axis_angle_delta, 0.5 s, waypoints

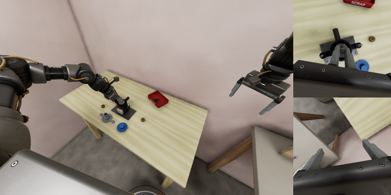R 558 -282 331, 0 0 -100, 64 77 0, 110. L 579 354 130, 36 -32 -88, -67 -75 0, 15. Base. Camera 128 25 675, 68 21 -71, 30 -95 0

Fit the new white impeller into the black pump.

right position: 0.0 0.0 0.0
left position: 0.0 0.0 -1.5; gripper: 0.7
base: 0.0 0.0 0.0
